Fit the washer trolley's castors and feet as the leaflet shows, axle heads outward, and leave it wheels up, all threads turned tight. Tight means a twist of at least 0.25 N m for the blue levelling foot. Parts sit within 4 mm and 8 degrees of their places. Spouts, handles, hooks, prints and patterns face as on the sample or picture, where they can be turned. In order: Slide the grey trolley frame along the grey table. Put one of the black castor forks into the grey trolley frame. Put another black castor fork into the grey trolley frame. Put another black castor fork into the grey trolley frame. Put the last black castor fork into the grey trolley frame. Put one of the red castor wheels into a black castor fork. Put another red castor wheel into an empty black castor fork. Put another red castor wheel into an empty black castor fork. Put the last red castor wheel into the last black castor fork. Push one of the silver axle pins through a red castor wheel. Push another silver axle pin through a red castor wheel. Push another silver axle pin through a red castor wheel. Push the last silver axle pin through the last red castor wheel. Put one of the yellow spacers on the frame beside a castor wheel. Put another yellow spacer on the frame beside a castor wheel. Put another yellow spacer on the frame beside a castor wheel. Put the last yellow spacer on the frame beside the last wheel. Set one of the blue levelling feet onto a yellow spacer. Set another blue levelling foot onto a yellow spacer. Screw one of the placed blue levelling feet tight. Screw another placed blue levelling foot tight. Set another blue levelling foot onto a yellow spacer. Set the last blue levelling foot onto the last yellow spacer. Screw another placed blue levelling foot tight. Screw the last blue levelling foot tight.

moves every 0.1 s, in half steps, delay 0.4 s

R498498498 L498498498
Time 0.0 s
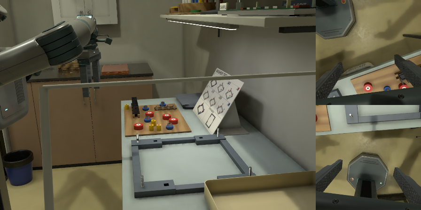C518 R431578547500600500489500401128e431521463 L414590637500600500511500599128e363523704

hold
R497498492498502500500
R496498480496504500500e493486491
R495496465494508499500e486474481
R495492451492512499500e477458472
R492490437490516499500e469450465
R489488425488520499500e460440458
R486486414486524499500e450432453
R481482404486528501500e441426448
R476478395486534501500e431424443
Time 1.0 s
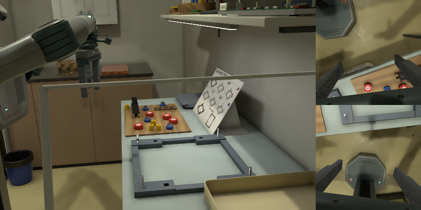C518 R431578542500600497485497401128e428517460 L415590637500600500511500599128e363523704

R468476391488538501500e421424438
R460474388490540503500e412424437
R454474389492542503500e404428437
R448472395494544503500e400434436
R443474402498546504500e395444438
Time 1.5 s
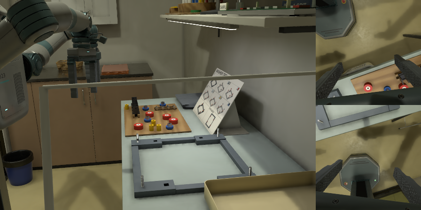C518 R429575526499599488470489405128e417502449 L414590637500600500511500599128e363523704

R438474410501546506500e393452438
R435478420503546506500e393462442
R434480431505544507500e399470446
R435484442508540505500e404478451
R440486454510536505500e412486454
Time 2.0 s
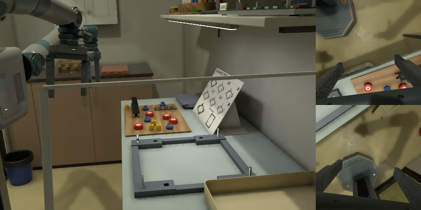C518 R420570503493598483442482420128e396487434 L414590637500600500511500599128e363523704

R445490463510532505500e421492460
R452492471510528505500e435498468
R460494478508524505500e446500475
R467496485508518505500e460500480
R477496490506512503500
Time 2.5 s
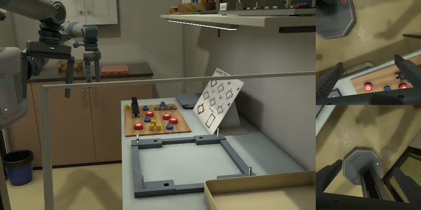C518 R406566486484598492419482445128e373480421 L414590637500600500511500599128e363523704

hold
R492498497
hold
hold
hold
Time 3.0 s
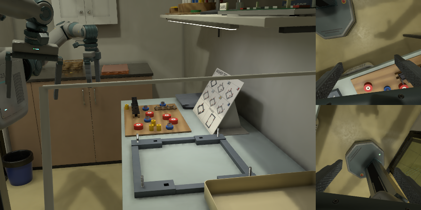C518 R398565482480598502411482458128e361480415 L414590637500600500511500599128e363523704

hold
hold
R496498498
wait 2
B502499500
B509494499
B519487497
B531479495
